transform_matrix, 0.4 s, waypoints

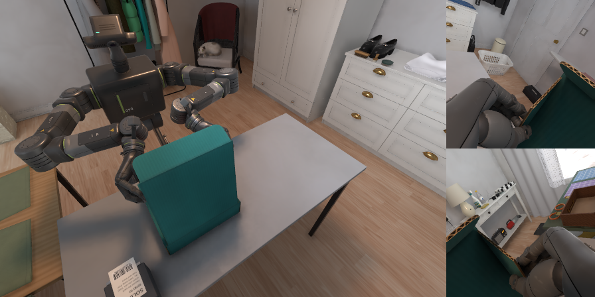R 674 -140 272, 86 23 -45, 27 -96 1, 1, tips 15 37 124, 21 54 127, 4 52 125, -13 56 121, -27 49 109. L 670 122 271, 85 -29 -45, -33 -94 -2, 4, tips 15 -38 124, 21 -59 127, 4 -55 125, -13 -63 121, -28 -49 109. Base. Camera 1069 -138 782, -59 38 -71, 56 83 -1
right matrix: 0.429 0.266 0.864 0.674 0.128 -0.964 0.233 -0.140 0.894 0.010 -0.447 0.272; gripper: 0.001; thumb: 0.015 0.037 0.124; index: 0.021 0.054 0.127; middle: 0.004 0.052 0.125; ring: -0.013 0.056 0.121; little: -0.027 0.049 0.109
left matrix: 0.422 -0.328 0.845 0.670 -0.162 -0.945 -0.285 0.122 0.892 -0.017 -0.452 0.271; gripper: 0.004; thumb: 0.015 -0.038 0.124; index: 0.021 -0.059 0.127; middle: 0.004 -0.055 0.125; ring: -0.013 -0.063 0.121; little: -0.028 -0.049 0.109
base: 0.000 0.000 0.000

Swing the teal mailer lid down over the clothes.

right matrix: 0.384 0.276 0.881 0.663 0.135 -0.961 0.242 -0.135 0.914 0.026 -0.406 0.266; gripper: 0.000; thumb: 0.013 0.040 0.123; index: 0.020 0.049 0.124; middle: 0.004 0.050 0.123
left matrix: 0.371 -0.343 0.863 0.660 -0.171 -0.939 -0.299 0.116 0.913 -0.037 -0.407 0.266; gripper: 0.000; thumb: 0.014 -0.042 0.123; index: 0.020 -0.046 0.123; middle: 0.004 -0.051 0.124; ring: -0.013 -0.062 0.121
base: 0.001 0.000 0.001
